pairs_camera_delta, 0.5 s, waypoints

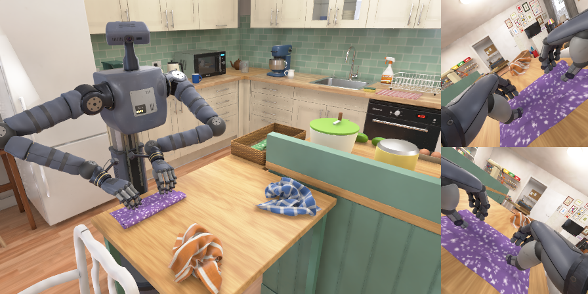R -327 217 1120, 50 84 20, 72 -28 -63, 29, tips 15 25 125, 21 68 125, 4 69 125, -12 69 122, -28 71 109. L -238 180 1202, 16 98 -11, -47 17 87, 28, tips 15 -25 124, 21 -68 125, 4 -68 126, -13 -69 122, -27 -71 109. Base. Camera 679, -2 -92 -40

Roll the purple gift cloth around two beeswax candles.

R: position x=+12 y=+9 z=-9 rotation rx=-1.9 ry=+1.0 rz=-2.4 grip=+1 thumb thumb_x=+0 thumb_y=+0 thumb_z=+0 index index_x=+0 index_y=+0 index_z=+0 middle middle_x=+0 middle_y=-1 middle_z=+0 ring ring_x=+0 ring_y=+0 ring_z=-1 little little_x=+0 little_y=+0 little_z=+0 | L: position x=+12 y=+8 z=-8 rotation rx=-2.6 ry=+0.8 rz=-1.8 grip=-1 thumb thumb_x=+0 thumb_y=+1 thumb_z=+0 index index_x=+0 index_y=+0 index_z=+0 middle middle_x=+0 middle_y=+0 middle_z=+0 ring ring_x=+0 ring_y=+0 ring_z=+0 little little_x=+0 little_y=+0 little_z=+0 | base forward=+0 left=+0 turn_left=+0.0
